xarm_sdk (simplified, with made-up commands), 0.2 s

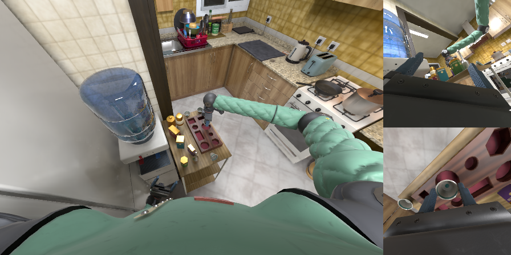R 702 -161 93, 0 0 -100, -99 15 0, 52. L 329 128 16, 41 -54 73, -18 -84 -52, 110. Base. Head -4 54. Camera 132 -7 831, 58 -4 -81, -7 -100 0
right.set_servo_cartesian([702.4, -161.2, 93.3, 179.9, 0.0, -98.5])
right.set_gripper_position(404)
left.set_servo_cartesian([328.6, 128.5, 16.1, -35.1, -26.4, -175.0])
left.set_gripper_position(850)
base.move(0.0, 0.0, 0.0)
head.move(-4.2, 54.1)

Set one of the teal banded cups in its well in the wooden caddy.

right.set_servo_cartesian([702.6, -160.6, 92.0, 180.0, 0.0, -98.4])
right.set_gripper_position(327)
left.set_servo_cartesian([328.1, 128.1, 16.3, -35.1, -26.4, -175.1])
base.move(0.1, 0.0, 0.0)
head.move(-4.1, 54.0)
